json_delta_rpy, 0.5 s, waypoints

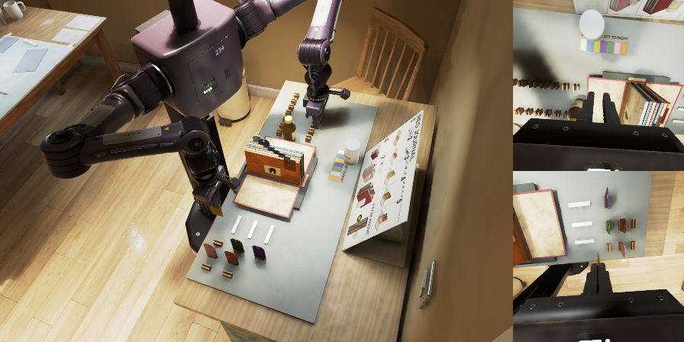R 362 -255 221, 1 0 -100, 37 -93 0, 1. L 379 199 198, 0 0 -100, 37 -93 0, 14. Base. Camera 961 -565 1185, -48 39 -79, 72 69 -10

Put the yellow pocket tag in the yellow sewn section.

{"right": {"position": {"x": -19.8, "y": 113.5, "z": 45.2}, "rotation": {"roll": -0.2, "pitch": 0.5, "yaw": 0.0}, "grip": 0.00}, "left": {"position": {"x": 0.2, "y": 0.7, "z": 0.1}}, "base": {"forward": 0.1, "left": -0.1, "turn_left": 0.0}}
